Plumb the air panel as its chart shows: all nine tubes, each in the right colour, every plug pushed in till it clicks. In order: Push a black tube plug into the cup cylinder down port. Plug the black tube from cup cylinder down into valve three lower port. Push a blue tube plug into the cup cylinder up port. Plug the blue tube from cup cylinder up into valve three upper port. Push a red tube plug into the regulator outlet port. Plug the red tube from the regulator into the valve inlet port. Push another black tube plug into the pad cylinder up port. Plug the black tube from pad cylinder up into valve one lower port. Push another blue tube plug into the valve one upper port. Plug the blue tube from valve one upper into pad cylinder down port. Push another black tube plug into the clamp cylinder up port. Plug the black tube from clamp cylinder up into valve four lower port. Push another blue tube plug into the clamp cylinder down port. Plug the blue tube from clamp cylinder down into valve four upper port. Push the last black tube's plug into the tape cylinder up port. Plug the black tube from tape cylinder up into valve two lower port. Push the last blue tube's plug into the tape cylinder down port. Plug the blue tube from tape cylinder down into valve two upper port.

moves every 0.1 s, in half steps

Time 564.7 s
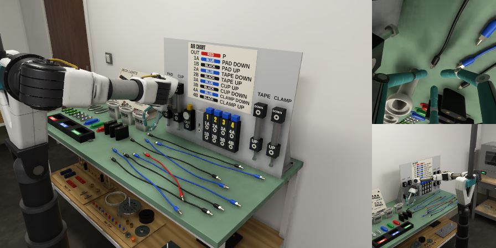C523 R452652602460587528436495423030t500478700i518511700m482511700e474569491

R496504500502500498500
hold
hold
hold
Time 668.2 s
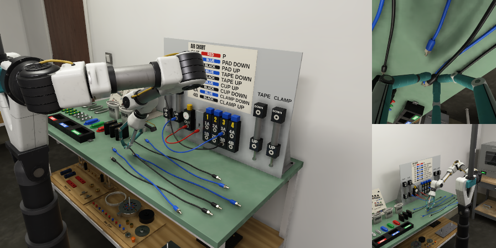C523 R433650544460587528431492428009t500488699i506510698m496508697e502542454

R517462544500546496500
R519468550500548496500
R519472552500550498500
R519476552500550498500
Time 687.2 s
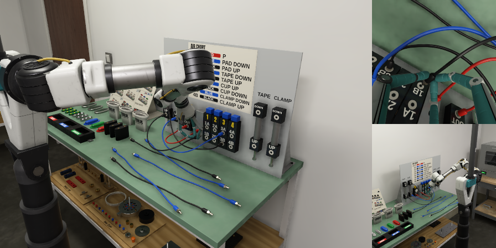C523 R514640547528590535422500563008t500484700i505505698m494504698e507539438

R526538534
R512524518502498500500t501526490i490481492m509483493
Rt501523492i493483494m506485495
hold
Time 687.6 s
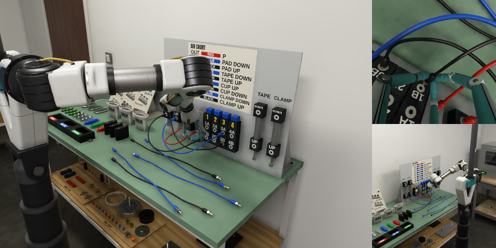C523 R518646551527589536421499561008t500484700i505505698m494504698e506543441

R498498500500500498500
hold
hold
R496498500
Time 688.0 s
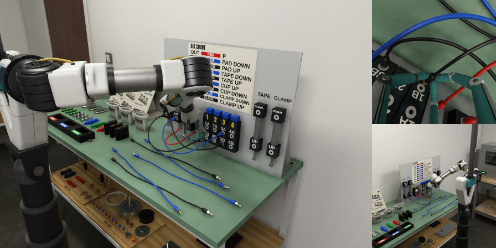C523 R518646551528589536421500561008t500484700i505505698m494504698e506544442

hold
R498498502502496498500
R500500506504492496500
R504500508506490496500
R506500508504492496500
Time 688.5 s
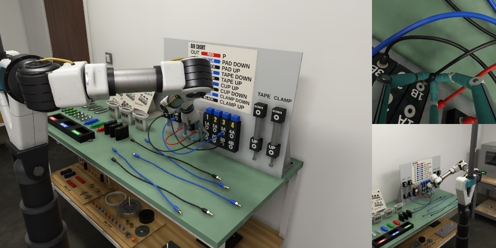C523 R519646552528588539419500558008t500484700i506505698m493504698e506544441

R508498510
R506498512t501524491
R506498512
R508496514
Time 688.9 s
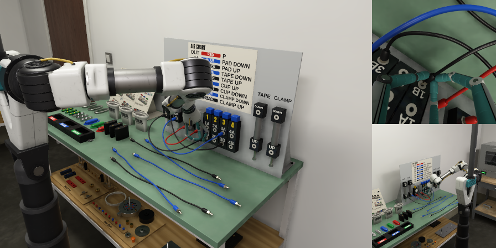C523 R520646554528588539418500557008t500484699i506505698m493504698e506545442

R510496514
R510496514
R508498512t501525490i489481492m508483493
Rt501527489i486479490m511481492
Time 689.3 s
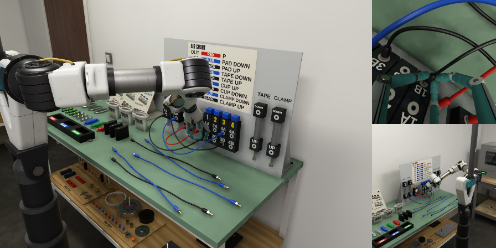C523 R522646556527588539418500557008t500484699i506505698m494504698e506545444

R504498506t501530488i483477489m513479491
Rt501530488
Rt501530488i484477489m512479491
Rt501530488
Rt500523492i488483492m509484494
R500496500t500508498i496494498m503495498
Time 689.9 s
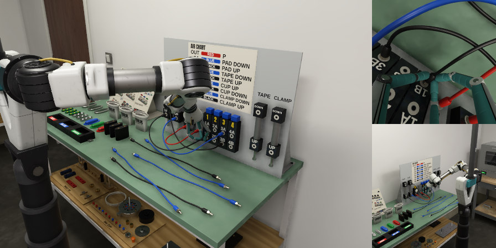C523 R522646556528588539418500557008t500484699i506506698m494504698e506545444

R498496498t500499500i501500500m499500500
R496496498t500499500i501500500m499501500
Rt500498500i501500500m498501500
Rt500498500i502500500m497501500
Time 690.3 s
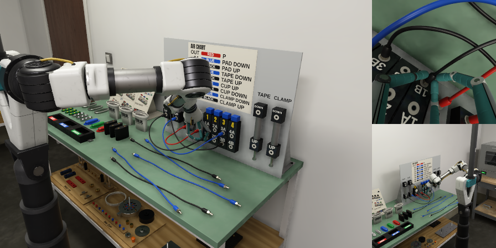C523 R522646556528588539418500557012t500481699i508507698m493505698e506545443

R494498496498502502500t500495499i507503500m493503500
R492498496492506506500t500495500i510504501m490505501
R490498494486510512500t500497500
R490496496480512516500t500501501
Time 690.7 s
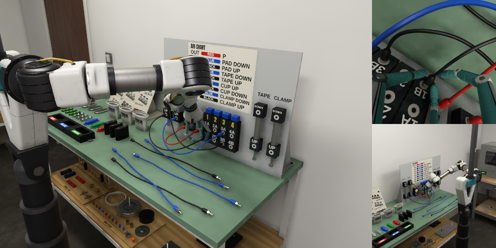C523 R521646555525590534420500560029t500476699i517511699m483510699e505544445

R488498496478514518500t500502500m498501500
R488498494476514518500i501500500
R486498494478514516500t500503500i499499500m502499500e483484550
R488498494484510512500t500505500i497498500m503498500e488492534
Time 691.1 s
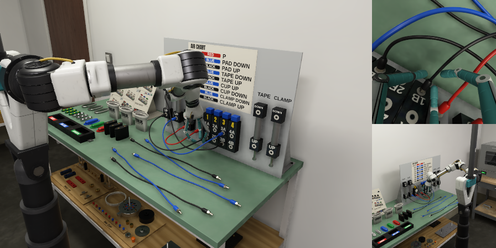C523 R519647553518596521425500566027t500480699i517510699m483510699e503541452

hold
Rt500505500i497498500m503498500
R498498496t500505500i497498500m503498500
R500496498t500505500i497498500m503498500
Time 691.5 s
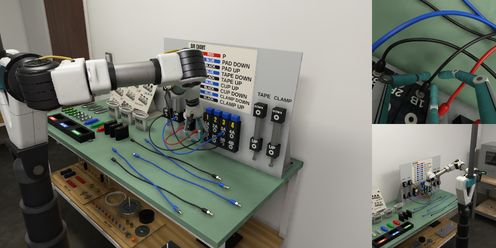C523 R518647552516597518426500567016t500487699i513508699m487508699e502540454

R502496500t500505500i497498500m503498500
Rt500505500i497498500m503498500
Rt500505500i497498500m503498500
Rt500506500i496497500m503497500
